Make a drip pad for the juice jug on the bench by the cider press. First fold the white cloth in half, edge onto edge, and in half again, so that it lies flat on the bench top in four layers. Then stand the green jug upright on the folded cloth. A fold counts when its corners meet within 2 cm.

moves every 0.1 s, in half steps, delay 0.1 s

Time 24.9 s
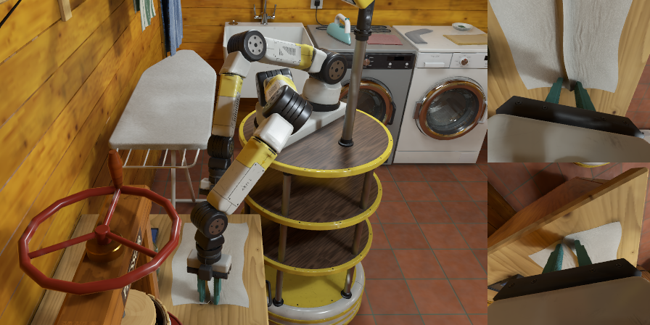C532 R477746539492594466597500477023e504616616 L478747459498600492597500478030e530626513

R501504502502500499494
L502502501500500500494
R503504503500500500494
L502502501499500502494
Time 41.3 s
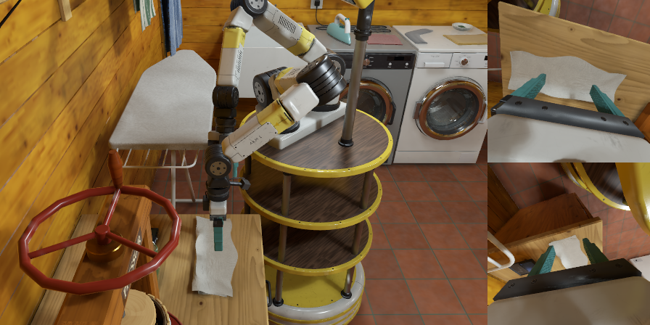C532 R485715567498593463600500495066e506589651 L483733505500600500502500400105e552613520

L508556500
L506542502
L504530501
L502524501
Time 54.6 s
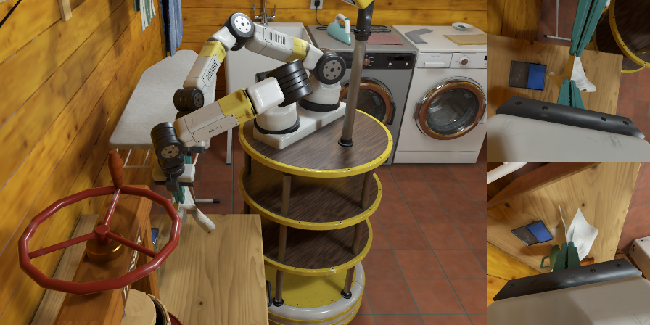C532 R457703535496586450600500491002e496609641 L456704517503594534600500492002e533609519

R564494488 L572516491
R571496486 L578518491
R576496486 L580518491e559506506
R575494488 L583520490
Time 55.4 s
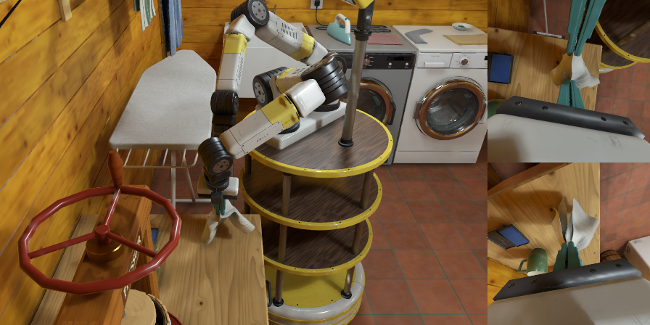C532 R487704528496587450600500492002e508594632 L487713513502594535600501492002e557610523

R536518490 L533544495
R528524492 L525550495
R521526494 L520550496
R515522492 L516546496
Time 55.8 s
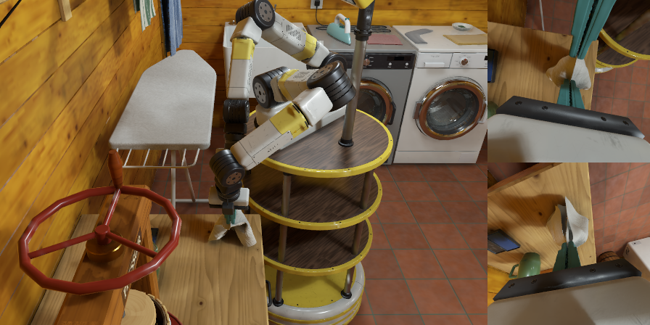C532 R493710526496587451600500492002e511593626 L492721513503593536600500492002e559613522

R507510496 L509530497
hold
L501508498
hold
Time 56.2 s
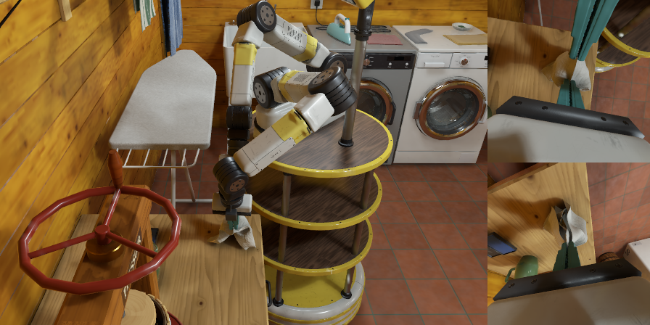C532 R495713525496587451600500491002e512595622 L494725513503593535600500492002e560616522

hold
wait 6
R500502506
R500514513
R499522516
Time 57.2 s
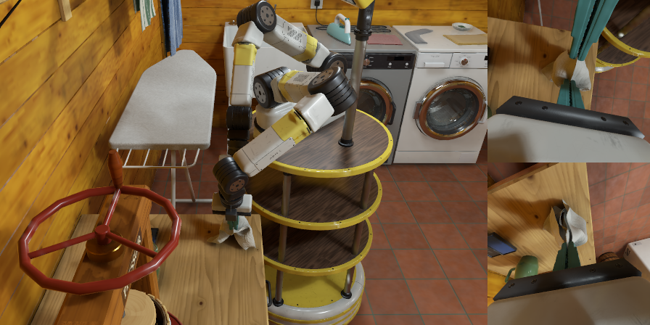C532 R495715526496587451600500491002e512595622 L494726512503594535600500492002e560616521

R499528516
R502530515
R504528514 L499498502500500500513
R503518509 L500498500
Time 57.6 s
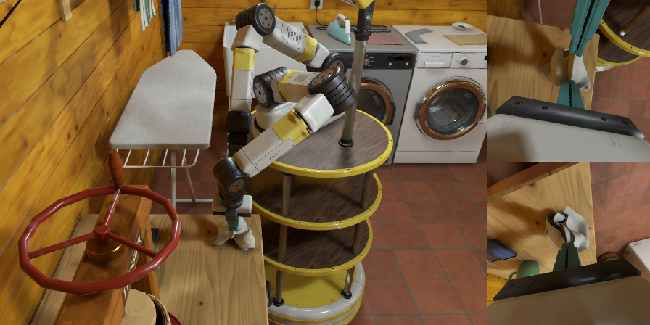C532 R495721529496586450600500491002e511597621 L494726512503594534600500492002e560616521

hold
hold
L501498502500500500515
hold
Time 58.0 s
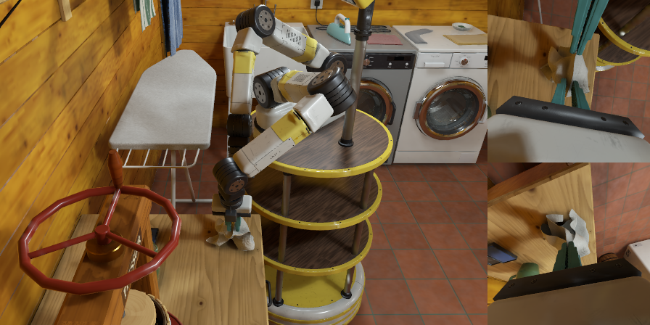C532 R495722530496587450600500491002e511598621 L494726512503594534600500492025e560616521

L501500502500500500515
hold
L500498500
L500498500
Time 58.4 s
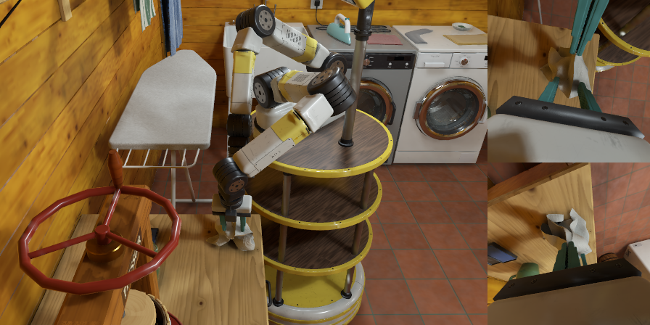C532 R495722530496586450600500491002e511598621 L494726512503594534600500492045e560616521

hold
hold
L510496501497500474516
L517494499496500453517e400484478
R499500502 L513502498496502457500e412498479
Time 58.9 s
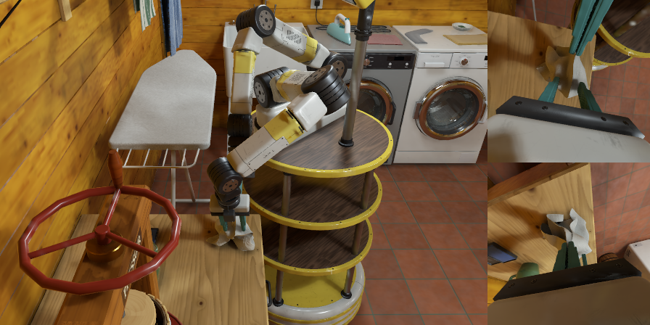C532 R495722530496586450600500491002e511598621 L495726512519592533598482492045e549614519

L513514498497500474500
L513522498497500482500
L513522500498500487500
L506512500498502493500
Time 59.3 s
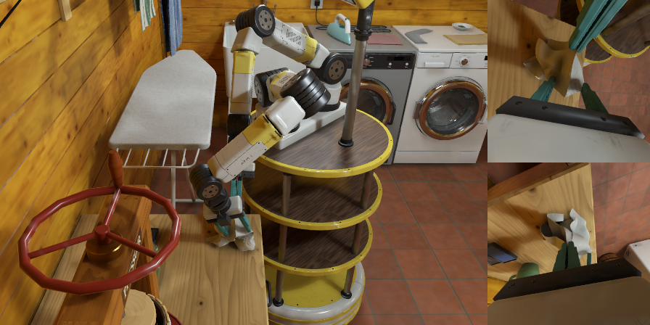C532 R495722530496586450600500491002e511598621 L498730512534589532594467492062e540616517

hold
L502498501500500500500
hold
hold
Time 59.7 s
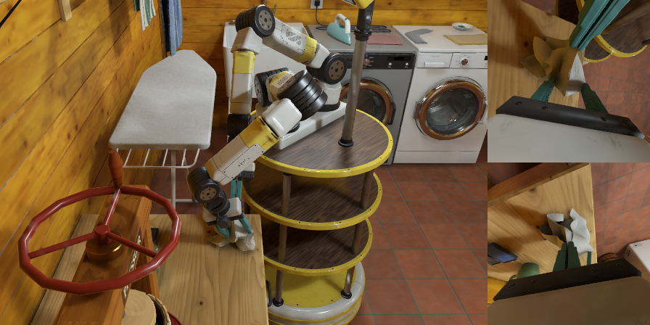C532 R495722530496586450600500491002e511598621 L498731511535588531594466492062e539617516

L501500502
L501500502500500500494
L502502501
L502504501
L504504501
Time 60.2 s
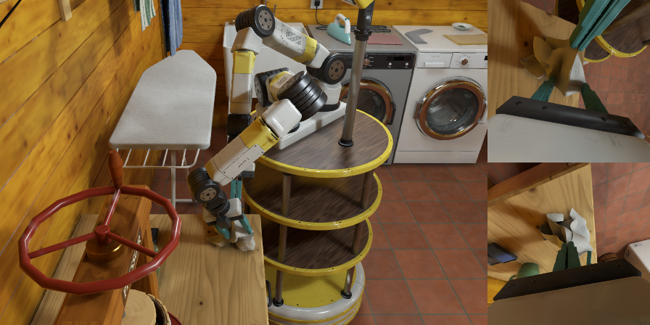C532 R495722530496586450600500491002e511598621 L498731511535588531594466492062e539617516

L504504501500500500494
L504504501
L502502501500500500494
hold
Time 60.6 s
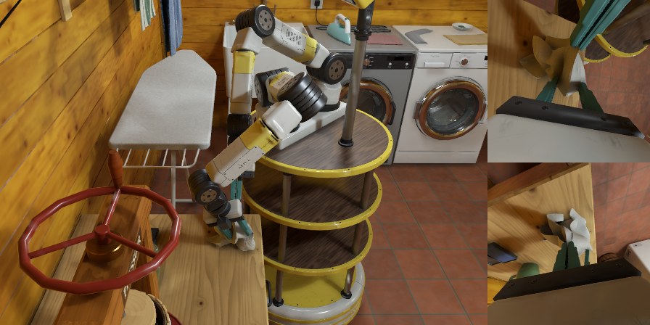C532 R495722530496586450600500491002e511598621 L499732512535588531594466492044e539618516

L502498501500500500494
hold
L502498501500500500494
hold
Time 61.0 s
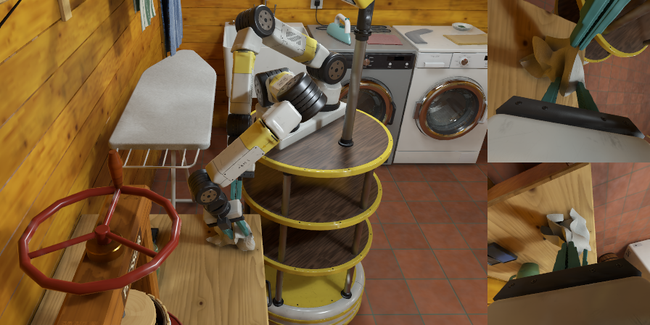C532 R495722530496586450600500491002e511598621 L499732512535588532594466492032e539618516

L502498501499500502494
hold
L502500501500500500494
hold
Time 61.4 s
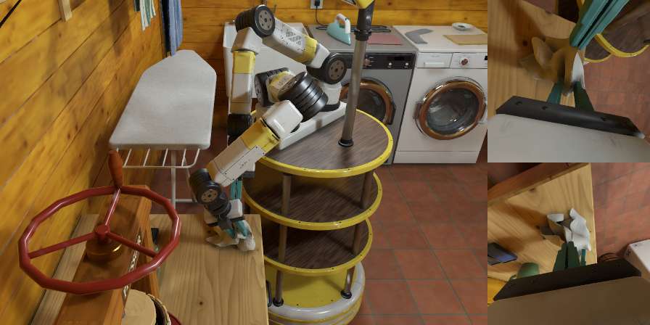C532 R495722530496586450600500491002e511598621 L499732511535588531594466492020e540618516

L499500502500500500494
L501498502
L502498501500500500495
hold
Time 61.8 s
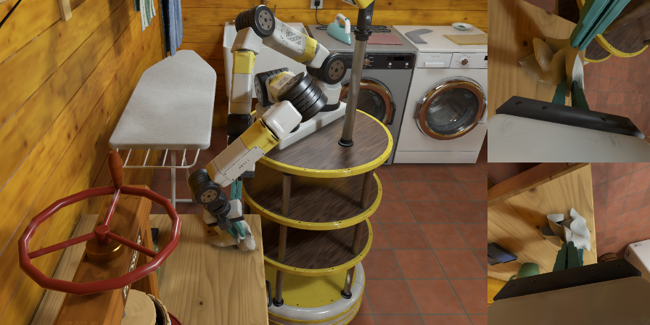C532 R495722530496586450600500491002e511598621 L499732512535588531594466492008e539618516

L502498501500500500497
hold
L502498501500500500497
hold
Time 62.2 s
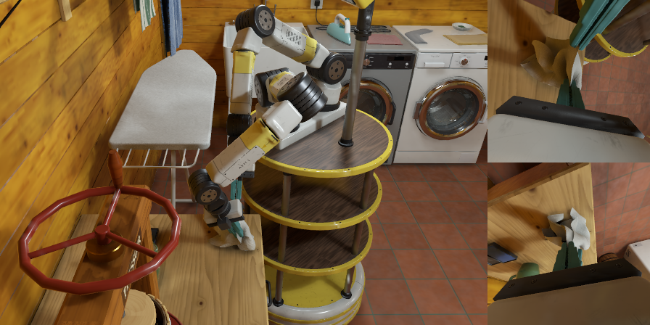C532 R495722530496586450600500491002e511598621 L499732511535588532594466492003e539618516

hold
R493480502 L489478503500500508504
R482460503 L478454504501500517500
R476450503 L472438504502500521500
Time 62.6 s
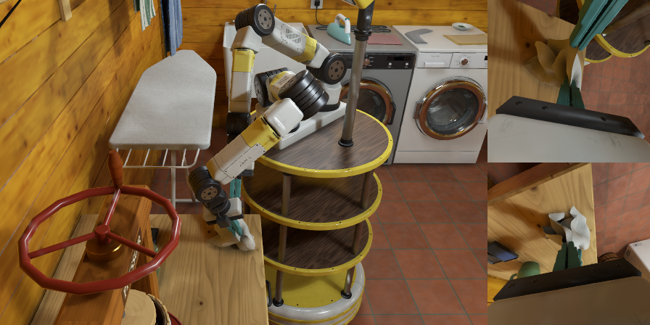C532 R494720530496586450600500491002e511597622 L497729512531590531595470492003e540616517

R472448504 L469434505502500521500
R462452507e476506545 L463436505503500524500
R451460508 L454440507503500524500
R441470509 L443448508502500520500
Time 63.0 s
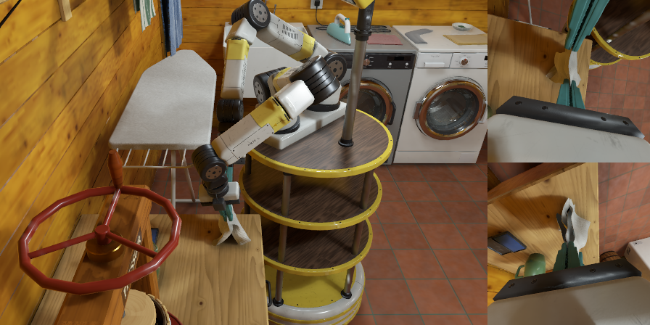C532 R485708531496587450600500491002e506596633 L488714513514593533599488491003e549607522

R432478510 L433456509502500513500
R428486511 L421468511501498509500e466508489
R426490511 L415478511500500506500
R428492511 L413482511502500507500
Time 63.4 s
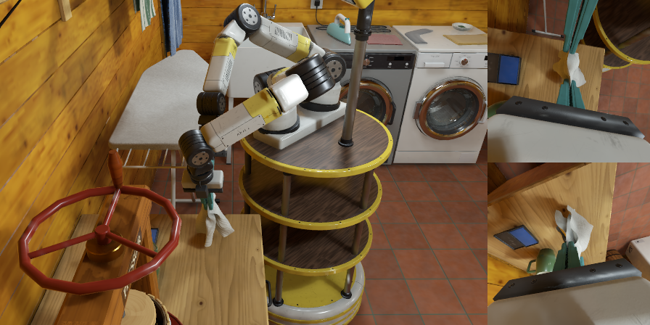C532 R471705533496586450600500492002e500602639 L473707515507594534600495492003e545606521

R432492510 L417484510502500507500
R445492508 L433486509500500506500
R460494507 L448488507
R480496504 L474492504
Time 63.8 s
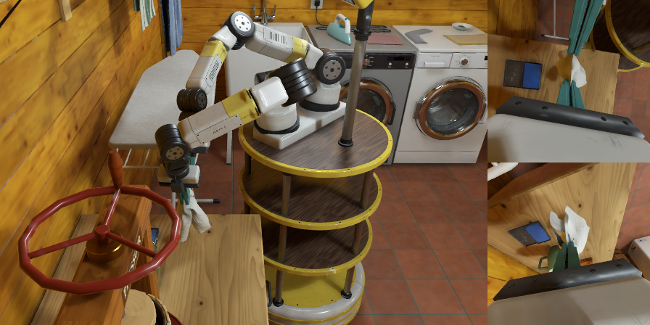C532 R456703535496586450600500491002e495610642 L455704517504594534600499491003e531609519

L494496500
L502498499
hold
hold
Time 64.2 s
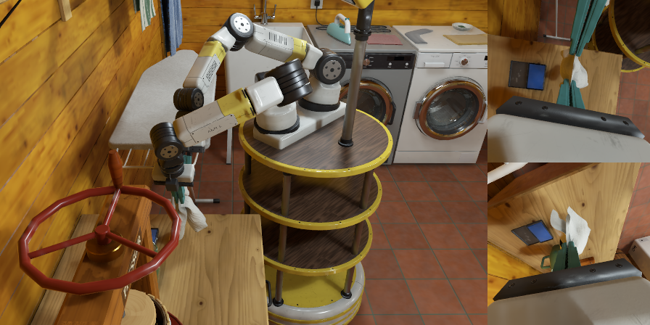C532 R455703535495586450600500491002e495611642 L454704517504594534600499491003e530609519

hold
hold
hold
hold
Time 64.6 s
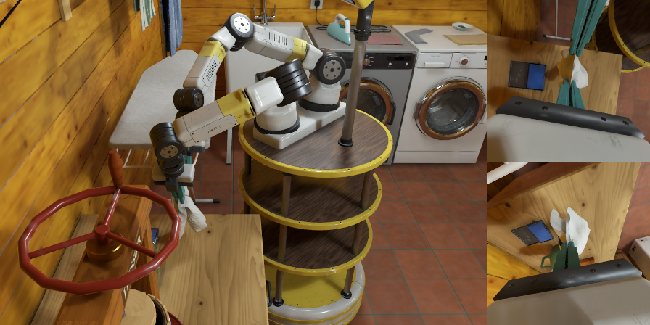C532 R455703535496586450600500491002e495611642 L454704517504594534600499491003e530609519

hold
hold
hold
hold
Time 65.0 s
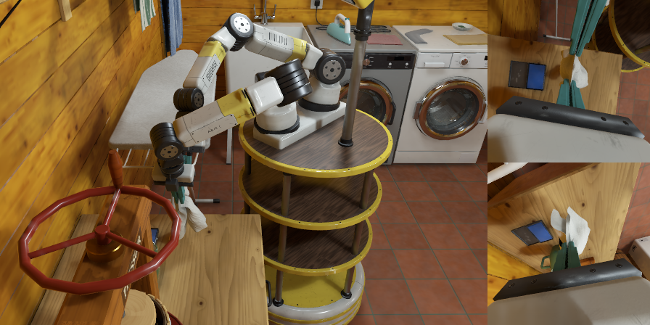C532 R455703535496586450600500491002e495611642 L454704517504594534600499491003e530609519

hold
hold
hold
hold
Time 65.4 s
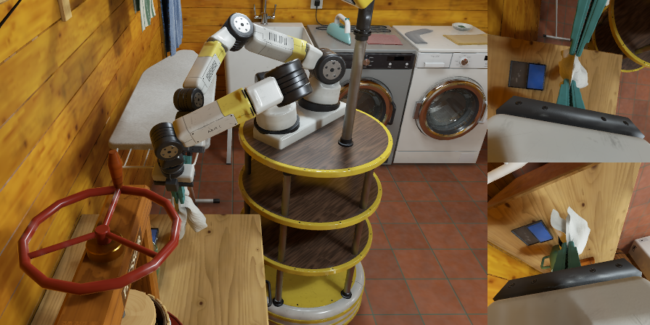C532 R455703535496586450600500491002e495611642 L454704517504594534600499491003e530609519

hold
hold
hold
hold
hold
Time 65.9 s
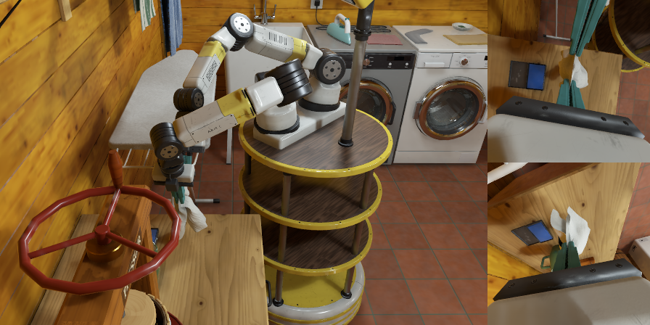C532 R455703535496586450600500491002e495611642 L454704517504594534600499491003e530609519

hold
hold
hold
R528500496 L528498496
R557500490 L557498490
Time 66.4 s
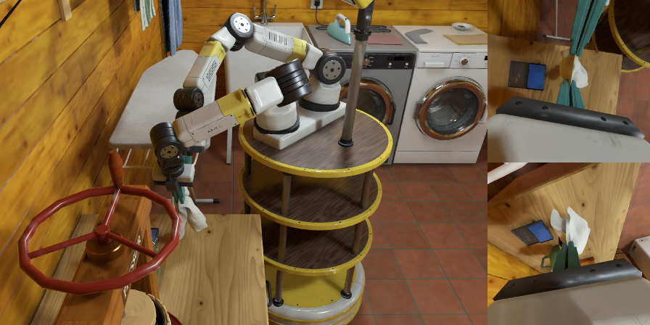C532 R455703535496586450600500491002e495611642 L454704517504594534600499491003e530609519

R581496487 L581496487
R592496486 L592496486
R596498486 L595496485e575494515
R596498486 L595496485
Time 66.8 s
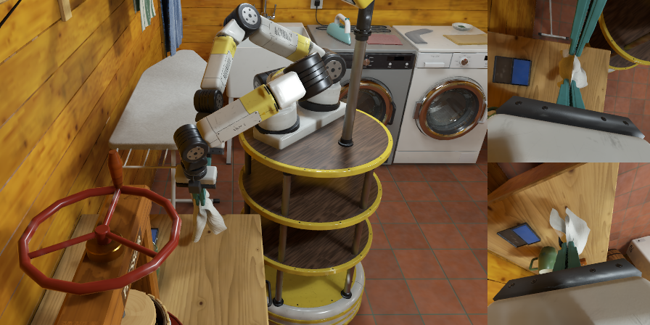C532 R476703532495586450600500491002e503599638 L474703514503594534600500491003e548605522

R596498486 L596498486
R596500486 L596496486
R596500488 L594496487
R591498488 L591498488500500500500
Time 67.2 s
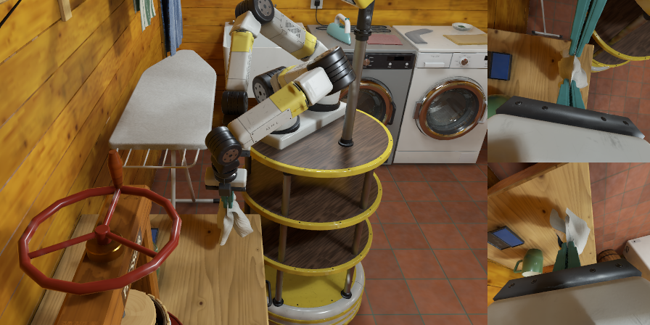C532 R496703528495586450600500491002e514588629 L495703510503594534600500491003e562603528

R576498490 L576498490
R555502492 L555500492e536506513
R518518497 L518516497
R485534502 L483532501
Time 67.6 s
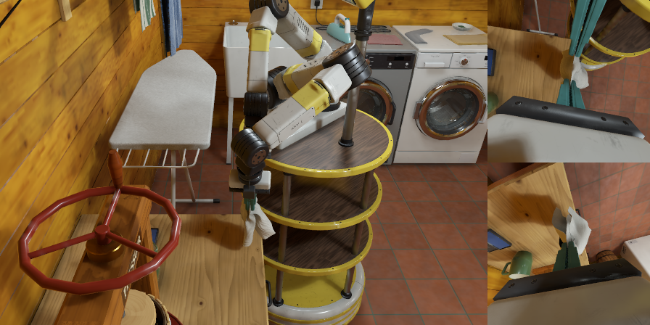C532 R508704526495586450600500491002e522584623 L507705509503594534600500491003e570604532

R467540505 L463540503
R463542505 L463542505
R463542505 L461540505501500498500
R460542507 L458540506499500496500
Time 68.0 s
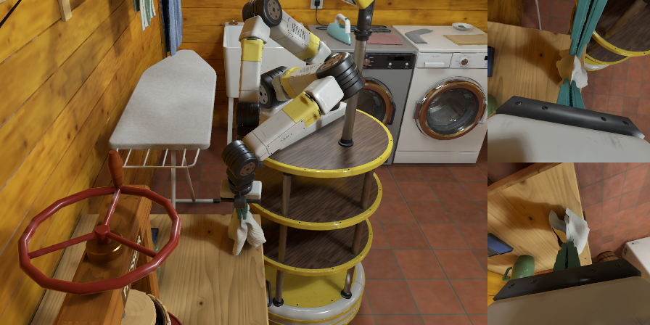C532 R501712527496587450600500492002e517590622 L500713509504594534600499491003e565608527

R456540505 L456540505499500496500
R456540505 L457538504499500496500
R456540505 L457538504499500496500
R458540506 L456538505497500495500
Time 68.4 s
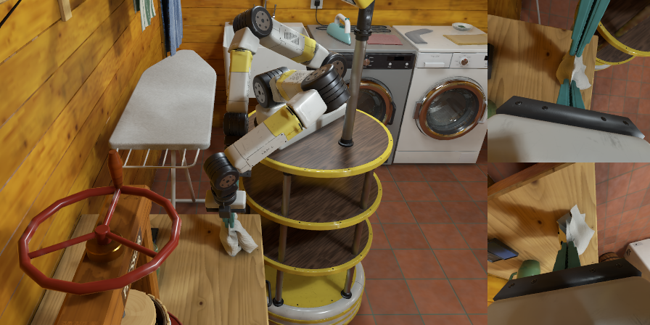C532 R490722528496586450600500491002e507602623 L489723510508594534599495491003e552615519

R461538505 L459536504498500493500
R463536505 L461534503500500494500
R463536505 L463534503499498496500
R465536506 L463534503499498496500
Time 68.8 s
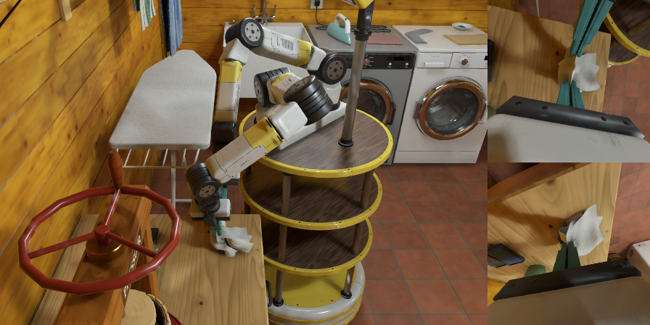C532 R481731529496586450600500491002e501612625 L480732511513593534599490492003e541621515

R467534505 L463532503499500496500e452536485
R465532504 L465532504498500493500e454536488
R470528503 L470526503
R474524504 L472522502499500496500
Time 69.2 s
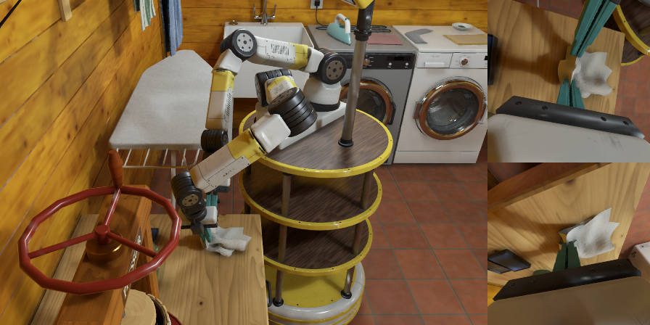C532 R474737529496586450600500491002e497619627 L473738512516593533599485492003e534627513

R474522504 L474520503499500496500
R476522503502500501538 L476520503499500498537
R487512502 L485510502500500500500
R498500501500500500540 L496500501500500500540
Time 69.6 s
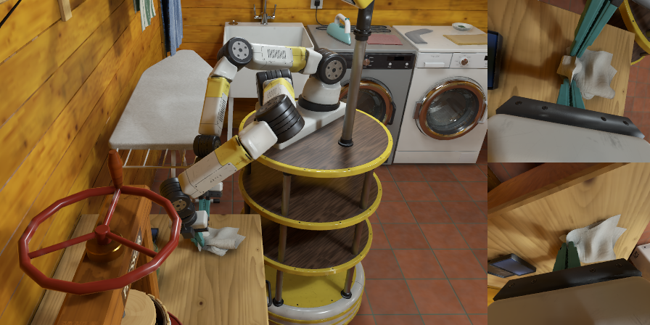C532 R468742530496587450600500492002e494628628 L467743512519592533598482492007e525632512

R501494502500500500540 L500496500500500500540
R502490501500500500540 L502490501500500500532
R502484499500500500540 L502484501
R502474501500500500524 L504476501
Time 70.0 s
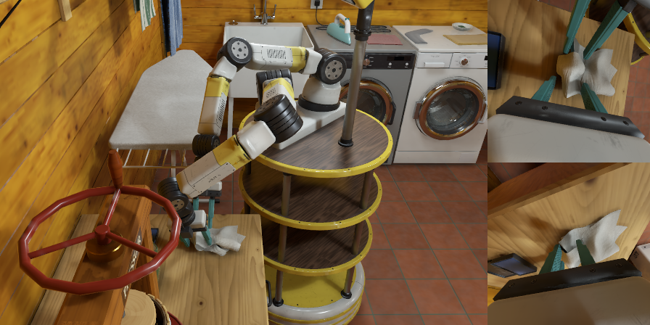C532 R468741530496587450600500492042e494627629 L467741512520592533598482492060e525631512

R502456501 L504456501
R506442502e504466514 L505440497499500502500
R519454508e507462512 L517446491496500505500
R536474519e510460507 L535460481493502508500
